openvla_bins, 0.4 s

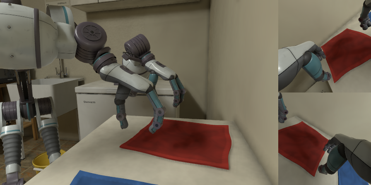R -1 82 524, 7 98 16, 93 -1 -37, 66, tips 21 15 153, 30 101 155, 6 102 155. L 102 35 759, 8 98 16, -88 -1 47, 66, tips 21 -15 154, 30 -102 155, 6 -102 155. Camera 259, -3 -98 -19

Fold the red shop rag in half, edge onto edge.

118 153 152 128 128 128 144 128 128 128 128 128 128 128 128 128 108 158 129 128 128 128 143 128 128 128 128 128 128 128 128 128
